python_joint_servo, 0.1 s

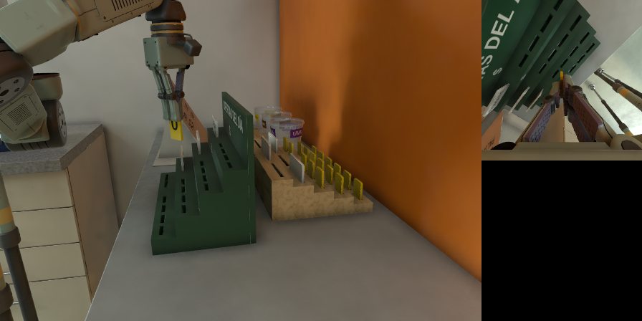R joints 101 109 -54 122 -53 108 103, 489 -175 238, 0 0 -100, -94 -34 0, 4. Torso joints 619. Base. Camera 268 -890 359, 44 85 -30, 88 -47 -4
arm.servo_j([1.755, 1.894, -0.936, 2.122, -0.934, 1.889, 1.802])
arm.gripper.move(0.004)
torso.move(0.619)
base.move(0.000, 0.000, 0.000)

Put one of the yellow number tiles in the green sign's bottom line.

arm.servo_j([1.921, 1.912, -0.996, 2.199, -0.945, 1.791, 1.909])
arm.gripper.move(0.000)
